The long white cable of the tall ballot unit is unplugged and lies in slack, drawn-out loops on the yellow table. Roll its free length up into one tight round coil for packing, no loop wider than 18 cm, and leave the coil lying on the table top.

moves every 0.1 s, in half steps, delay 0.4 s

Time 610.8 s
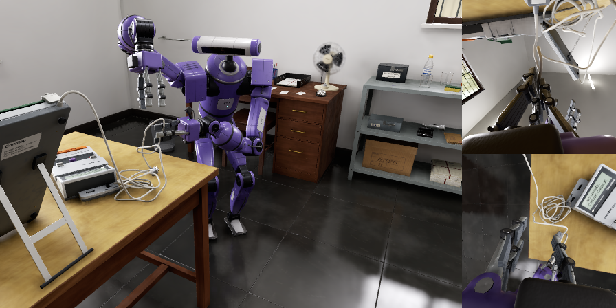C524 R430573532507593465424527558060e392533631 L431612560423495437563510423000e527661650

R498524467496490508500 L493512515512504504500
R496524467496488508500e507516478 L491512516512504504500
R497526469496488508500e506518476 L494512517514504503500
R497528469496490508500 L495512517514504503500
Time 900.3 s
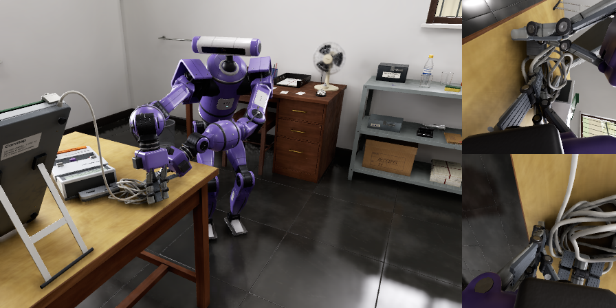C524 R440645495511598482436521574000e421601588 L428645515434544439468410470000e525616616

R504502494498500501500
R511500490496502500500
R514500486494502500500
R514498486494502500500
R516498486493502498500
R514496486493502498500
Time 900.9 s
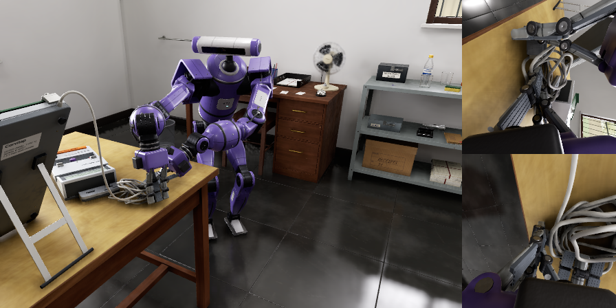C524 R440645495511598482436521574000e421601588 L428645515434544439468410470000e525616616

R513494489494504500500 L502498499
R511488490494508500500 L503496501
R507480491495510498500 L506490504498500501500
R505472492497514497500 L508486505
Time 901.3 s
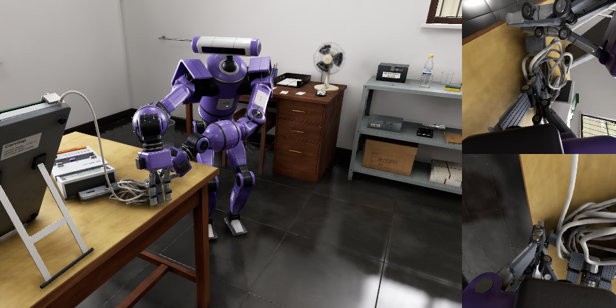C524 R443645493511597478438524574000e422602588 L428645515434544439468410470000e525616616

R504464494497516497500 L509482507498500501500
R502460495497518497500 L510478509499500503500
R499460496497520497500 L511476513499500503500
R500460496499520496500 L514476514500500504500
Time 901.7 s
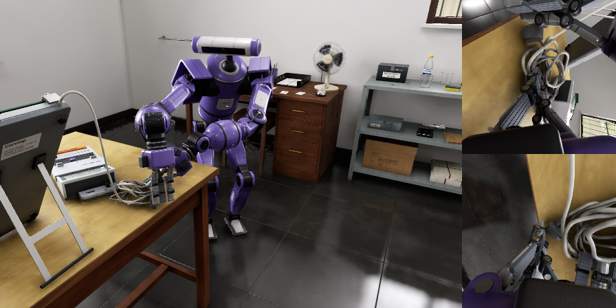C524 R446642490510596472442528576000e423602588 L429644516434544439468410470000e527616615

R500462496499520496500 L519476517500500504500e534518505
R499464498499520496500 L525476521500498506500
R492470501499524496500 L526474525503498508500
R488474502498526494500 L529474526503498508500
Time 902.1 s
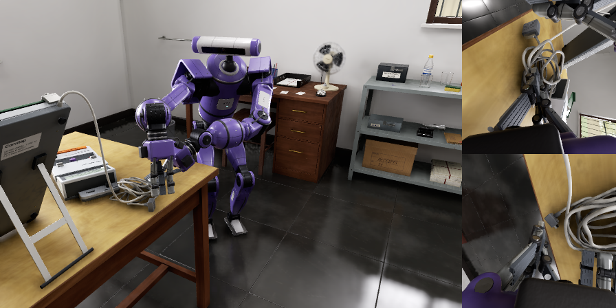C524 R446634489508595469454532583000e423599587 L431639518434542438470409471000e532617615

R486482503500528494500e488488502 L532474529505498507500
R482484504500530494500e489490500 L533478531505498507500
R481482505500532494500 L534480530507496506500
R481484507502530493500 L536486534508496504500
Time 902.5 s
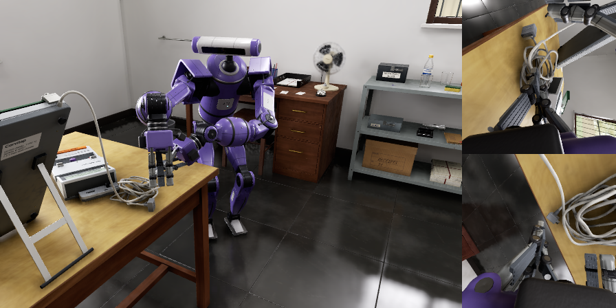C524 R445626488506594467469534589000e424596586 L436634522433540438474408470000e541621616

R481484505502530493500 L537486536508498504500
R482482504500530494500 L539488537508496505500
R483482506500530496500 L539490537510496505500
R483484506500528496500 L537490536510498505500
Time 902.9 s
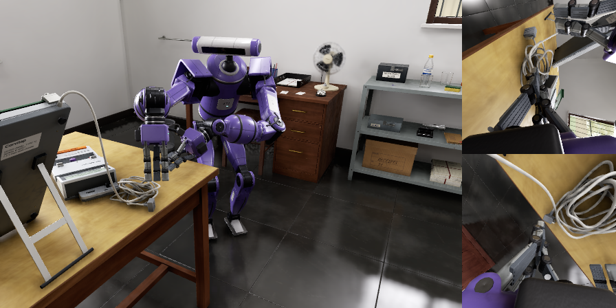C524 R442622489503594465492535593000e422595587 L444629529432539437479408466000e550625618

R490490502500518496500 L523494521
hold
hold
hold
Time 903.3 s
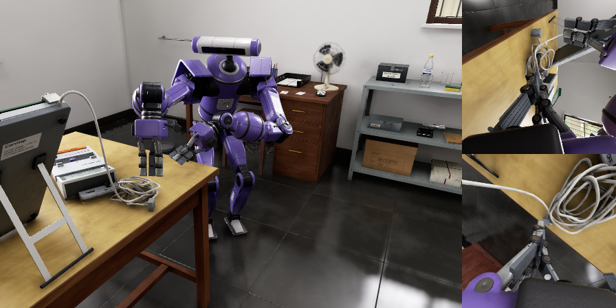C524 R438618490500594465512534593000e421593587 L451627536433540437483410461000e559629622

hold
hold
hold
hold
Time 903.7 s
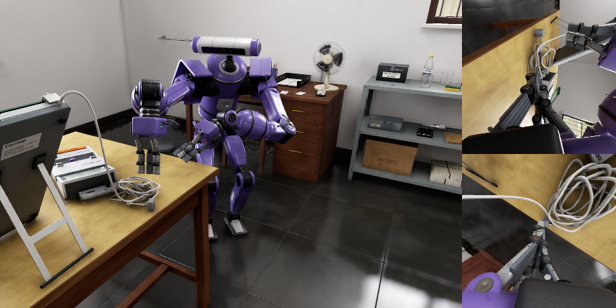C524 R436617491498594466523533591000e421593587 L455625540433541438485411457000e562630623

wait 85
R488502530501494504500
R473502559505486507500
R464502571507482506500
R468504569508482505500e434514535
R470504569508482505500e433506539
R467502567508482505500e430488543
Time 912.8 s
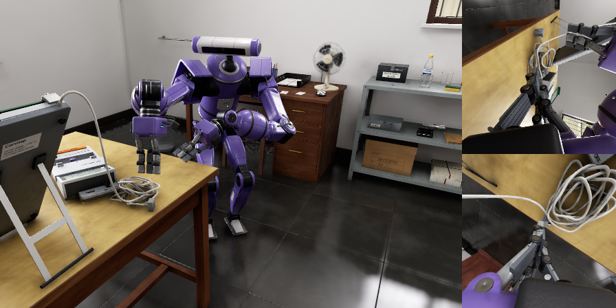C524 R436617493498594466521533592000e418594588 L455625540433541438485411457000e562630623

R466502570508482505500e424470549
R468504569508482505500e429470551
R468508565508482504500e438472551
R469514560510484503500e443464553
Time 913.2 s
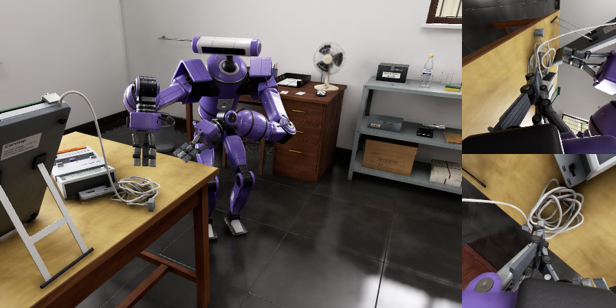C524 R428617508497595470507530595000e403598596 L455625540433541438485411457000e562630623

R469522554510486503500e453468547
R470530545509488501500e462478542
R473542536509490501500
R475546526508492499500
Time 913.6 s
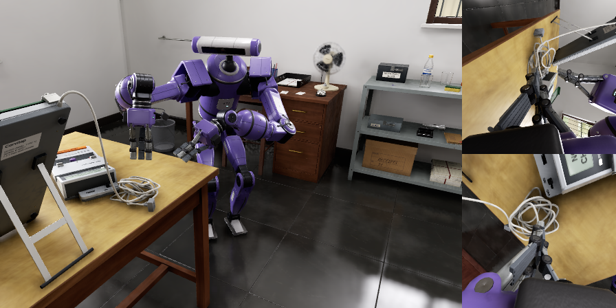C524 R421618522496596474493526596000e387593607 L455625540433541438485411457000e562630623

R481548518506494500500
R487548511504496500500
R494550507504498500500
R496550501
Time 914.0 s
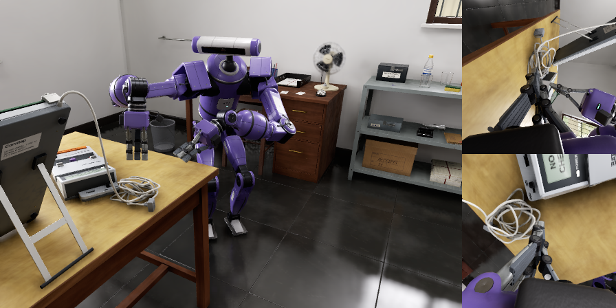C524 R415625532497598479484520597000e378587617 L455626540433541438485411457000e562630623

R497548499504500499500 L500500500
R499538496
R499522496
hold
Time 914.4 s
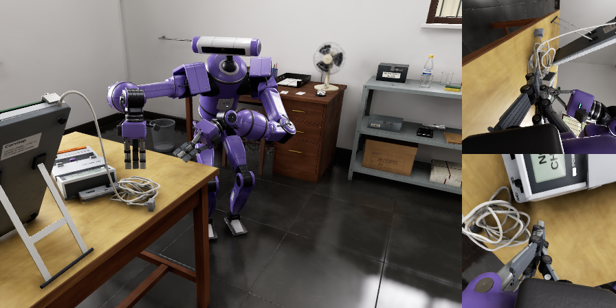C524 R412635535497598483481517597000e376589620 L455625540433541438485411457000e562629623

hold
hold
hold
hold
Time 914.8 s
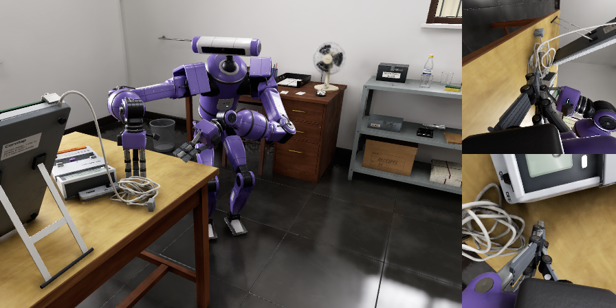C524 R411644535498599484481515597000e376593620 L455625540433541438485411457000e562629623

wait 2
R502506493500502500500
R503510484
R505510479502504499500
R507504478502506499500
R506500476500506500500
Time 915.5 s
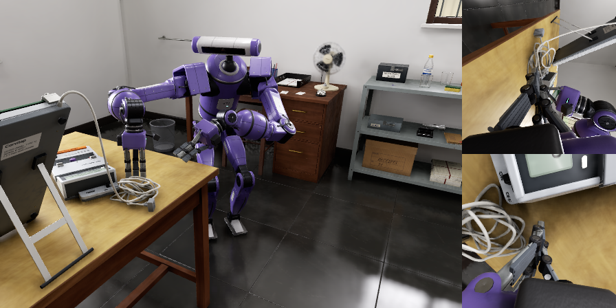C524 R411644535498599484481515597000e376593620 L455625540433541438485411457000e562629623

R506500476497506499500
R504500477497506499500
R504502477500508500500
R504500477500508500500
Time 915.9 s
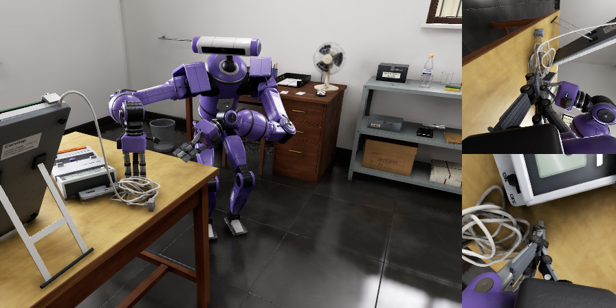C524 R412645531498599485484514598000e380596616 L455625540433541438485411457000e562630623

R504500477497510499500
R501500480497512499500
R502500482497512499500
R502500489
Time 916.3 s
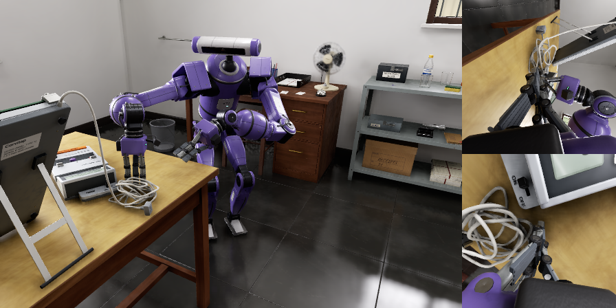C524 R413645526498599485489515598000e384599612 L455625540433541438485411457000e562629623

R500500496
hold
hold
hold
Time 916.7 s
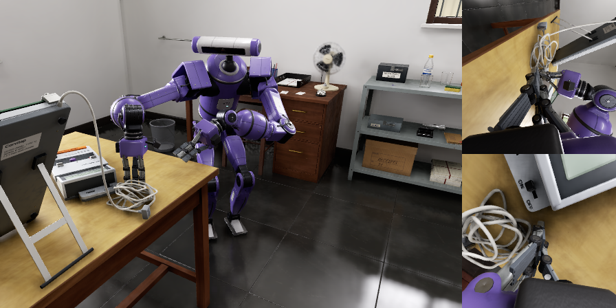C524 R414645521497599484497516599000e387600609 L455625540433541438485411457000e562629623

hold
hold
hold
hold
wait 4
